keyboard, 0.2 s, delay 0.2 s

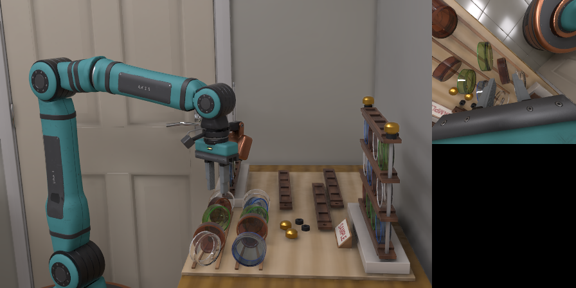R -11 447 1398, 0 100 0, -73 0 69, 36. Camera 560, -1 23 97, 100 3 0

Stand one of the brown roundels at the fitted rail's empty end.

> f8 x6
